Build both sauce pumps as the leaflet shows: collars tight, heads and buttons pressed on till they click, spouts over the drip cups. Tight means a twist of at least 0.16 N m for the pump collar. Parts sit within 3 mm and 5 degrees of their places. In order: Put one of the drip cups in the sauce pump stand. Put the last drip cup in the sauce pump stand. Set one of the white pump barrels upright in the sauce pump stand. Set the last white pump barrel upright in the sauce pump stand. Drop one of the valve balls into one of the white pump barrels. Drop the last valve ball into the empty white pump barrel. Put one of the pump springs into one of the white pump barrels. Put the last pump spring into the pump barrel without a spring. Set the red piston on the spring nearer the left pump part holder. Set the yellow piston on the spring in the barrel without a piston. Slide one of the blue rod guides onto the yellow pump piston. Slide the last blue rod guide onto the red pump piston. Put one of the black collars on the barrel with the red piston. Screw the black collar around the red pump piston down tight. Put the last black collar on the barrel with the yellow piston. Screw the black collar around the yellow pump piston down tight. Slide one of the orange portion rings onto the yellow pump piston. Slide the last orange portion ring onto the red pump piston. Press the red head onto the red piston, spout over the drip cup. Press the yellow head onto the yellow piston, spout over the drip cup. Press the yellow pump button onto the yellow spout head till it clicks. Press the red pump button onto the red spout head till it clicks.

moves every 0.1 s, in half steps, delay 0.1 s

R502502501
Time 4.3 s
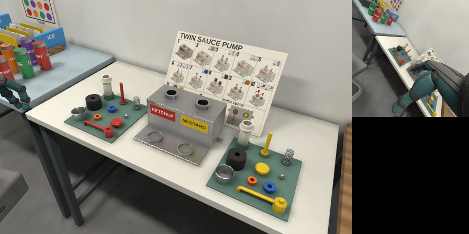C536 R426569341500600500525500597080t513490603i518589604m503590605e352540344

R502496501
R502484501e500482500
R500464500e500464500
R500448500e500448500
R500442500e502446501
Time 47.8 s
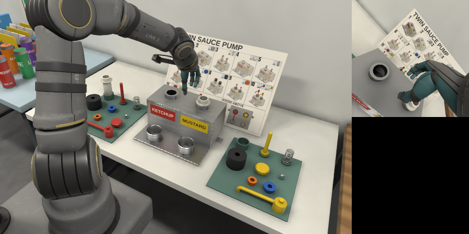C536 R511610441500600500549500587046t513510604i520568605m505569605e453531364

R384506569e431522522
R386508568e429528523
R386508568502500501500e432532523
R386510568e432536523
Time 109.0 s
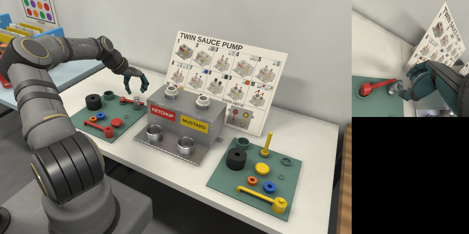C536 R465631468500600500592500539036t513515605i520564605m506564605e421563383

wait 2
R498522499
R498542499501500498500
R498562499
R500564500e491534508
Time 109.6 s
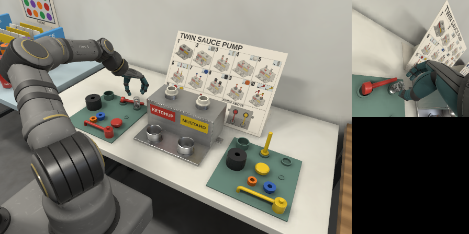C536 R465634468500600500592500539036t513515605i520564605m506564605e420564384

R501554498502500501500e493528508
R501540498
R501522498
hold
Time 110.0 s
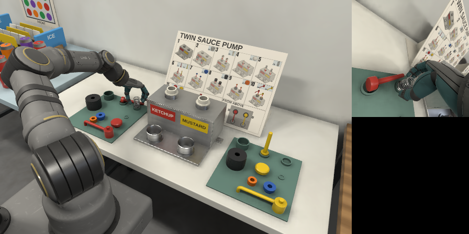C536 R465643468500600500592500539036t513515605i520564605m506564605e419569385

hold
hold
R500502500t500504500i500497500m500497500
Rt500506500i500495500m500495500
Rm500495500
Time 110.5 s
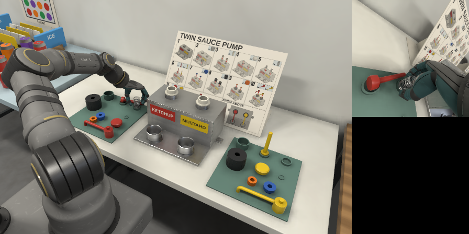C536 R465644468500600501592500539033t513517605i520562605m506562605e419570385

Rt500505500i500495500m500494500
Rt500505500i500495500m500494500
Rt500505500i500495500m500494500
Rt500504500i500495500m500494500
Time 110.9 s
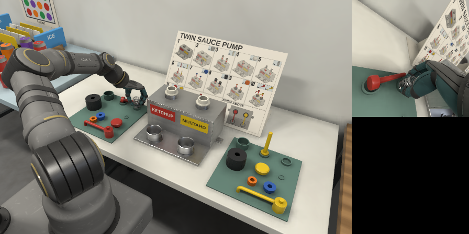C536 R465644468500600501592500539020t513523605i520556605m506555606e419570385

Rt500499499i500495500m500500499
Rt500505498i500499499m500497498
Rt501512496i499497498m499494497
Rt501517495i499495498m499492497
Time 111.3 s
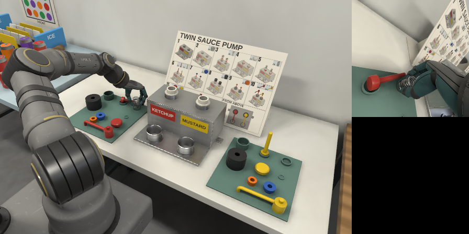C536 R465644468500600501592500539019t513523604i520554605m506554605e419570385

Rt501512497i499496499m500494498
Ri499495499
hold
hold
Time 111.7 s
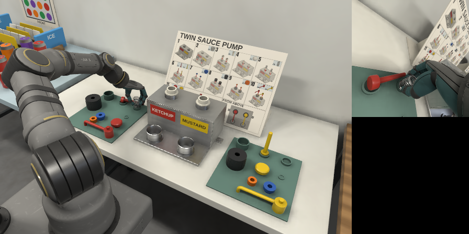C536 R465644468500600501592500539017t513524604i520554605m506554605e419570385

R503482500500498500500
R503456500500496500500
R505422497500492500500
R512398492500488500500
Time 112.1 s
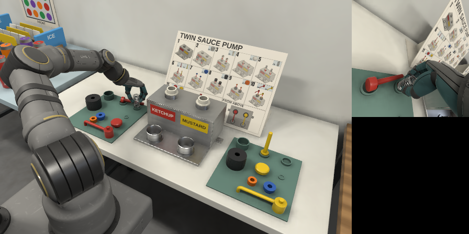C536 R465640468500600501591500540017t513524604i520554605m506554605e419568385

R526384485500484500500
R538382477500482500500t500512497
R553390467500482500500t501513496i499493498m499493497
R566400457498482499500t501515496m499492497
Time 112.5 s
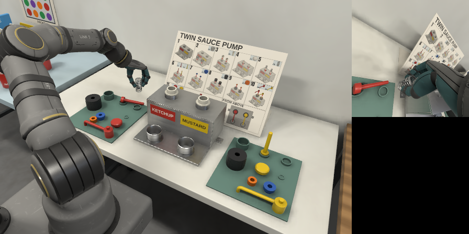C536 R469620466500600501587499549017t513525604i520554605m506554605e422555379

R584418449498482499500i499492498
R595436442497482500500m500492497
R603460436499482502500e557440459
R605480435500482500500
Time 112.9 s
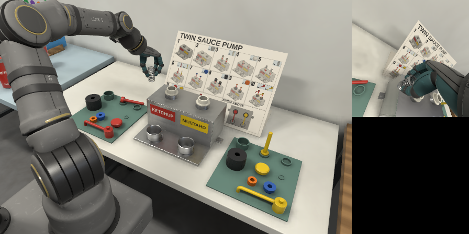C536 R483606457500600500581500558016t513525604i520554605m505553605e429542371

R587502446500486500500
R567514460500490500500
R537516479
R516510490
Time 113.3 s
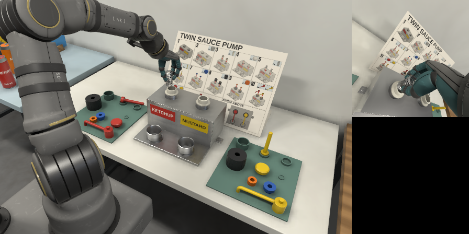C536 R498605448500600501576500565016t513525604i520554605m505553605e439534366

hold
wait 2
R500504500
R500508500
R501512498
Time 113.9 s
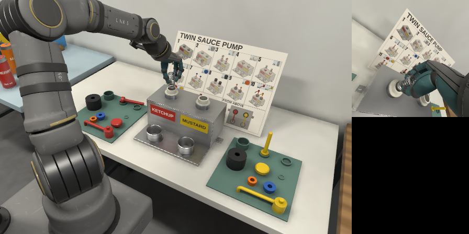C536 R499606447500600501576500565016t513525604i520554605m505553605e440534366

R503514500
R502514501
R500516500
R500516500
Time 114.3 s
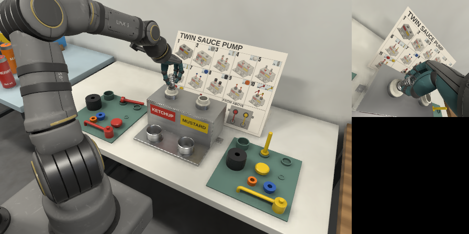C536 R499608447500600501576500565016t513525604i520554605m505553605e440534367

R501516498
R503514500
R501516498
R500514500
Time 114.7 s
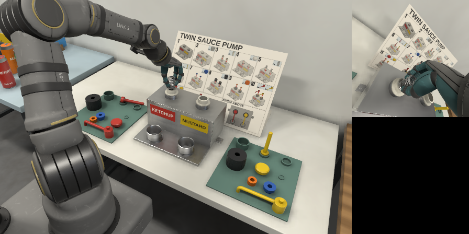C536 R499610447500600501576500565016t513525604i520554605m505553605e440535367

hold
hold
hold
Rt500512497i499494498m500494498
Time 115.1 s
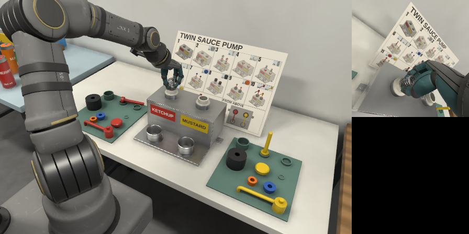C536 R499612447500600500576500565016t513525604i520554605m505553605e440535368

Rt500504499i499498499m500498499
Rt500499500i500501500m500501500
Rt500499500i500502500m500501500
Rt500499500i500502500m500502500
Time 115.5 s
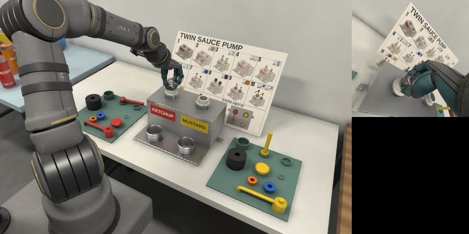C536 R499612447500600501576500565019t513523605i520555605m505555605e440535368

Rt500498500i500502500m500502500
Rt500494500i500505500m500506500
Rt500494500i500506500m500507500
Rm500505500
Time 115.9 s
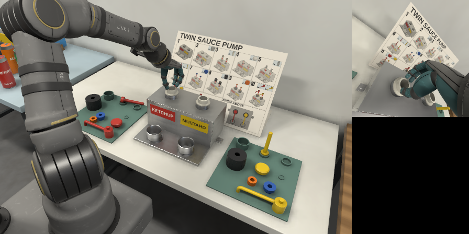C536 R499612447500600501576500565027t513519605i520559605m505559605e440535368

hold
hold
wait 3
R495492503500496500500t500502500m500499500
R484484512502492501500t501506499i499497500m500497499
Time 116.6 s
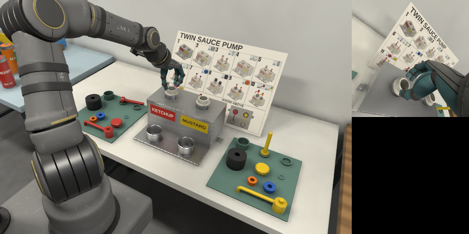C536 R499612447500600501576500565033t512516605i520562605m505562605e440535368

R461490530503482505500t500503500i500498500m500497500
R438506547505472510500t500503500m500498500
R419524560505464512500t500508498i500496499m500496499
R411534566508462512500t500501500i500499500m500499500
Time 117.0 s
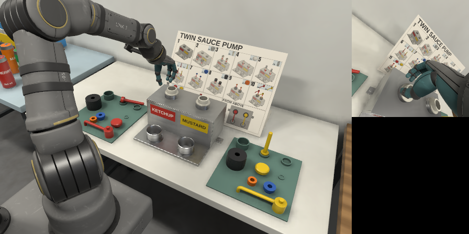C536 R491611453496600502568501574026t513521604i520560605m505560605e441534367

R408544569508460512500t500498500i500499500
R410552567509460514500t500496501
R414560566508460515500
R419570562508460515500
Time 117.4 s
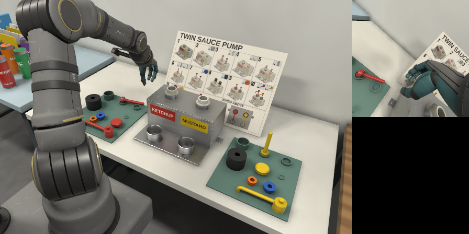C536 R475618464488599504548502587025t513521604i520559605m505559605e445536371

R427582556508460515500
R438590547509460514500
R458584533508468512500
R476570519506478508500
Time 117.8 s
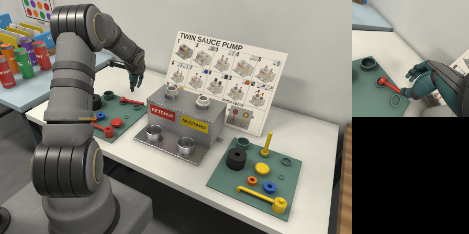C536 R462632474480598504526501597025t513520604i520559605m505559605e454543380

R491544508503488505500
R497524503
R500508500502498501500
hold
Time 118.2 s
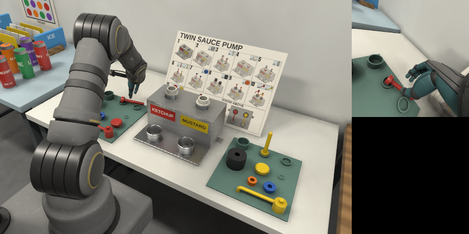C536 R460639475476597504519500598025t513520604i520559605m505559605e462548384

hold
R500516500t500501500i500499500m500499500
R500530500t500505499m500498499
R500542500t500501500m500499500
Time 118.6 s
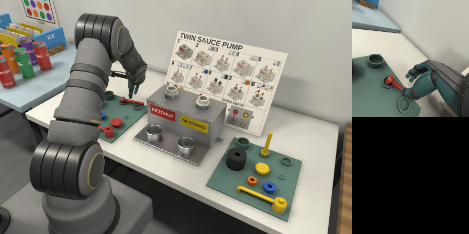C536 R460640475476597505519500598025t513521604i520558605m505558605e463548384

R502538501t500504500i500499500m500498500
R500528500t500499500m500500501
hold
Rt500498500
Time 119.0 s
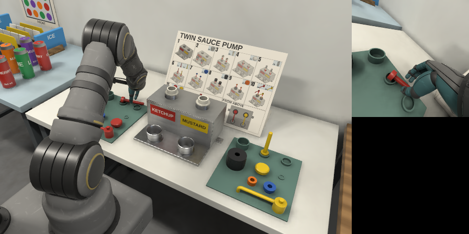C536 R460646475476597505519500598021t513523604i520557605m505557605e465552386

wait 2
R500502500
R500506500
R500510500
R500514500
R500512500
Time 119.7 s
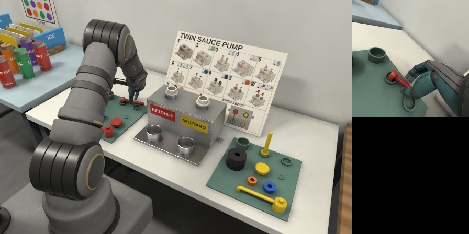C536 R460646475476597505519500598022t513522604i520557605m505557606e465552386

hold
hold
hold
Rt500501500i500499500m500497499
Rt500504500i500496500m500494499
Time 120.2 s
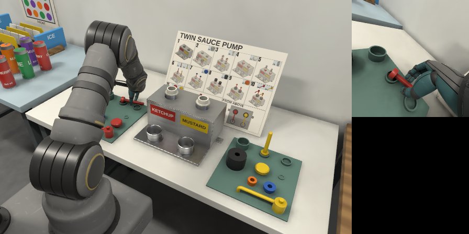C536 R460648476476597505519500598022t513522604i520557605m505557606e466553387

hold
Rt500504500i500496500m500496500
Rt500503500i500496500m500496500
Rt500503500i500496500m500496500
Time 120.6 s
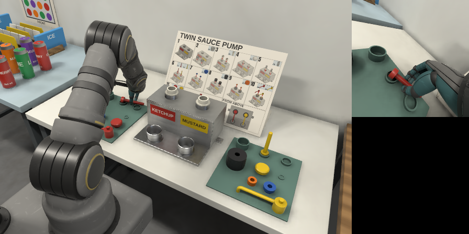C536 R460648475476597505519500598013t513526604i520552605m505551605e466553387

Rt500503500i500496500m500496500
Rt500499500i500496500m500501500
Rt500501500i500499500m500499500
Rt500508498i499498499m500496498
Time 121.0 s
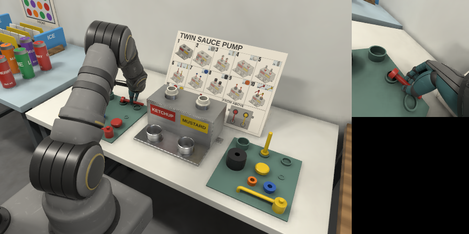C536 R460648476476597505519500598010t513526605i520549606m505549605e466553387

Rt501515495i498495498m500493497
Rt501517494i498493497m499493496
Rm499492496
Ri499492497
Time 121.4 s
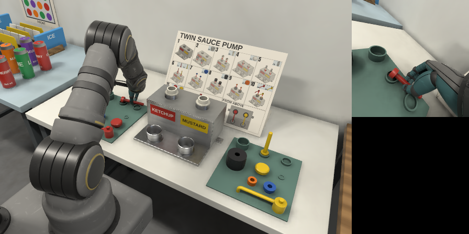C536 R460648475476597505519500598007t513529604i519549605m505548605e466553387

Rm500492497
hold
hold
R503486500
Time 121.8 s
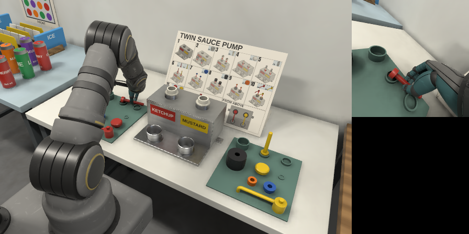C536 R460648475476597505519500598007t513529604i520548605m506548605e466553387

R501470498
R500452500497500492500
R497444500493502481500
R498440499488504468500
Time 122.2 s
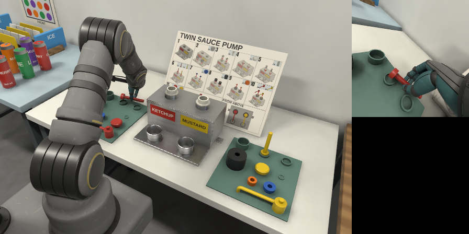C536 R460642475478598504519500598007t513529604i520548605m506548605e464551385

R503436497486504461500
R508436494484506457500
R512438492486506456500e395506483
R515440489486506456500
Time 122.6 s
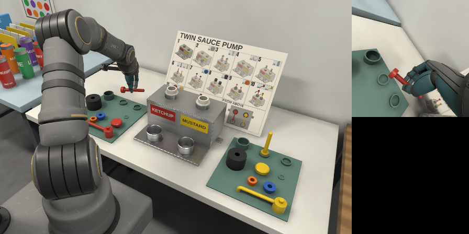C536 R461632474500600496522504598007t513529604i520548605m506548605e445547383

R519444485484506454500
R524448481484506454500
R527452478484506454500
R530454478484506454500
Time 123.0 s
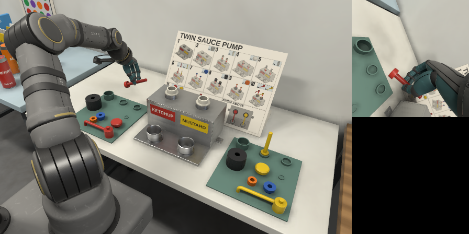C536 R465622471526596487526506596007t513529604i520548605m506548605e431549380

R532458475484506454500
R535462472484506454500
R538464472484504454500
R538468472483504456500
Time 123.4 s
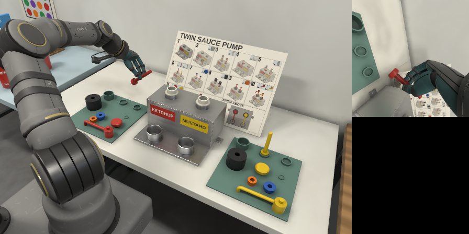C536 R472614467550584478531507595007t513529604i520548605m506548605e423552378

R541470472483506456500
R542472470484506457500
R543474469486506456500
R543478469486506456500
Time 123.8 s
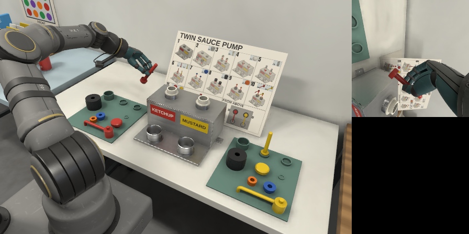C536 R479607462569566469536507593007t513529604i520548605m506548605e418557378

R544482467484506454500
R547484467483506456500
R549486465483504456500
R549488465484504457500e472558502
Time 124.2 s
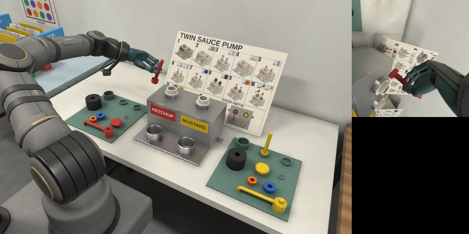C536 R488603456582542461540505591007t513529604i520548605m506548605e413563378

R549492465484504457500e473562500
R544500467487504463500
R541508472489504470500t502515495i499494498m499491496
R527510481494504482500
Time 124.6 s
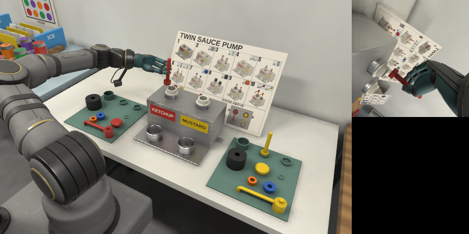C536 R496601450588518457544503590007t513529604i520548605m506548605e409573378

hold
R504502498500500497500
hold
hold
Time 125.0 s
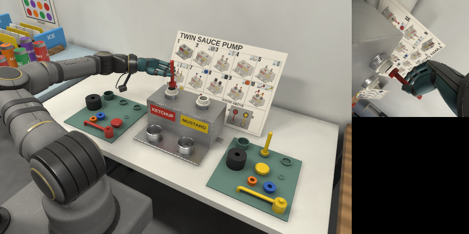C536 R498601448589512455545502589007t514529604i520549605m505548605e408577378

R500508500496500505500
R497512500493500508500
R498516499
R500516500
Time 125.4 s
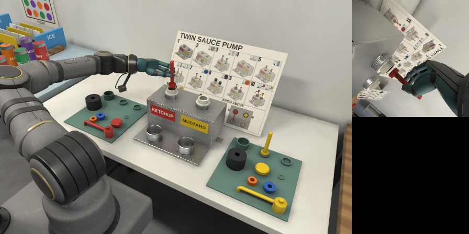C536 R498602448589513455544505589007t514529604i520549605m505548605e408577378

R503518500
R502516501
R501512498
hold
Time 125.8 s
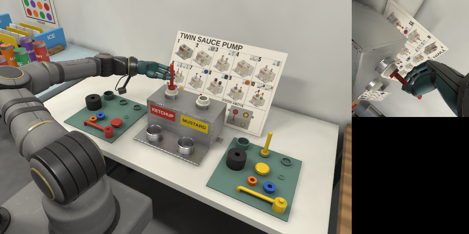C536 R498605448589513455544506589007t514529604i520549605m505548605e408577379

hold
hold
R502510501
R502520501
R502528501
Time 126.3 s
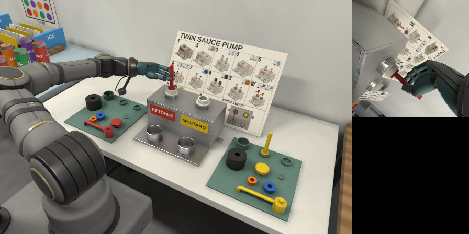C536 R498606448588513455544506589007t514529604i520549605m505548605e408578379

R501528498
R501524498
R501520498
R500514500
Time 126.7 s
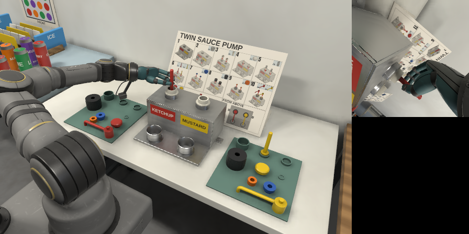C536 R498610448588513455544506589007t514529604i520549605m505548605e408580379

hold
Rt500515495m499492496
hold
hold
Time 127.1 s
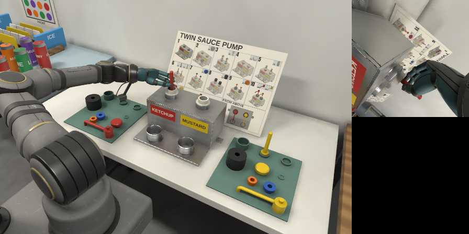C536 R498611448588513455544506589007t513529604i520549605m505548605e408581379

Rt500507498i499497499m500496498
Rt501500500i500500501m501500500
Rt500499500i500501500m500501500
Rt500499500i500501500m500501500
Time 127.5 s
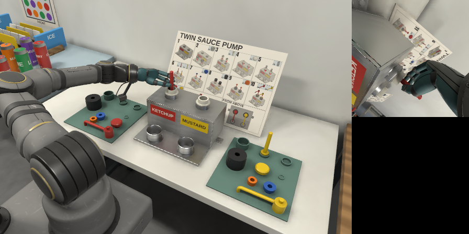C536 R498611448588513455544506589009t513528605i520550606m505549606e408581379

Rt500498499i500502499m500502499
Rt500498500i500503500m500503500
Rt500493500i500508500m500509500
Rt500494500
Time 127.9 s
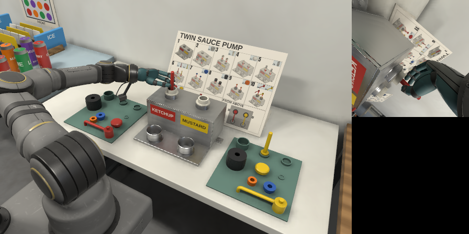C536 R498611448588513455544506589014t513525604i520552605m505552605e408581379

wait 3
Rt499500500
hold
hold
R503474500
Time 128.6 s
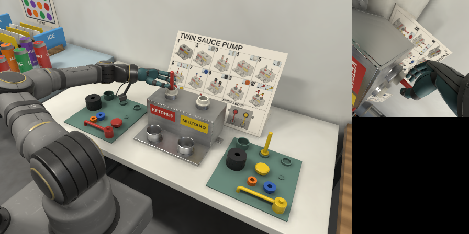C536 R498611448588513455544506589026t513520604i520559605m505559605e408581379

R503446500500500503500
R503414500505502507500
R505404497507502514500
R522412487511502520500
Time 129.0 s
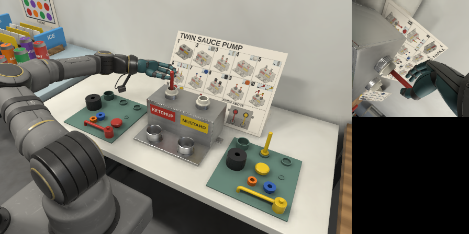C536 R498601448588516455545506589026t512520604i520559605m505559605e409575379

R542434476515502526500
R567464463519502530500
R585486454521502534500
R593502448523502538500
